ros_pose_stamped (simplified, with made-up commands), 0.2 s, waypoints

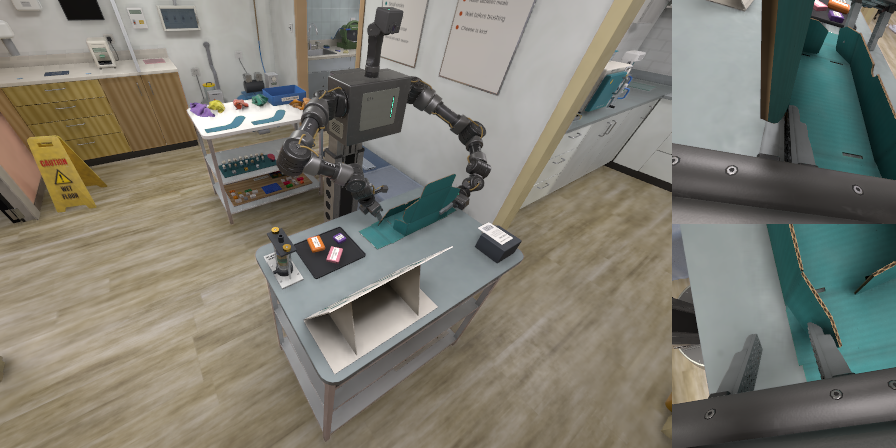R 421 -192 861, 1 52 -86, 100 -2 0, 49. L 563 67 880, 2 -92 -39, -100 -2 0, 3. Base. Camera 1121 -904 1659, -61 43 -66, 54 84 4
right_pose: {position: {x: 0.4207, y: -0.1924, z: 0.8610}, orientation: {x: -0.688, y: -0.675, z: -0.191, w: 0.188}}
right_gripper: {position: 0.0486}
left_pose: {position: {x: 0.5631, y: 0.0669, z: 0.8804}, orientation: {x: 0.596, y: -0.584, z: 0.393, w: 0.385}}
left_gripper: {position: 0.0026}
base: {forward: 0.0000, left: 0.0000, turn_left: 0.000}

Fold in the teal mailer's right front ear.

right_pose: {position: {x: 0.4271, y: -0.1425, z: 0.8548}, orientation: {x: -0.680, y: -0.679, z: -0.197, w: 0.194}}
right_gripper: {position: 0.0156}
left_pose: {position: {x: 0.5560, y: 0.0542, z: 0.8785}, orientation: {x: 0.598, y: -0.590, z: 0.375, w: 0.393}}
left_gripper: {position: 0.0000}
base: {forward: 0.0001, left: 0.0000, turn_left: 0.001}
